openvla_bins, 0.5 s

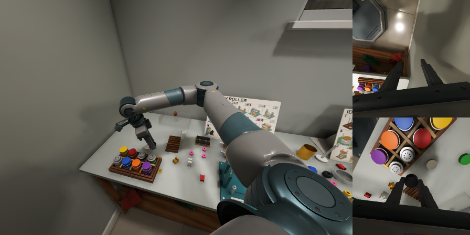R -131 146 648, 24 73 65, -34 -56 76, 40. L -553 284 185, -3 63 78, -99 6 -9, 58. Base. Head -36 36. Camera 608, 0 -81 -59

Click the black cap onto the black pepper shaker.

97 146 112 128 106 112 60 128 128 128 128 128 128 115 128 128 128 128 128
